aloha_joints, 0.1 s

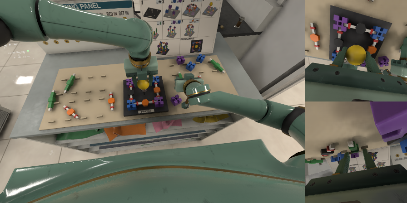R joints 36 46 -66 122 18 -88 -78, 487 -197 919, 82 -3 -57, 4 100 -1, 37. L joints 103 10 -110 95 120 -84 109, 429 -2 984, 0 0 -100, 2 -100 0, 50. Torso joints 370. Base. Camera 120 -7 1388, 48 -5 -88, -11 -99 0
[1.801, 0.168, -1.914, 1.657, 2.101, -1.471, 1.897, 0.46, 0.624, 0.800, -1.144, 2.138, 0.319, -1.535, -1.361, 0.34, 0.370, 0.000, 0.000, 0.000]

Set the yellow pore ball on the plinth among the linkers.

[1.792, 0.166, -1.917, 1.655, 2.089, -1.463, 1.896, 0.37, 0.613, 0.796, -1.158, 2.113, 0.284, -1.505, -1.354, 0.34, 0.370, 0.000, 0.000, 0.000]
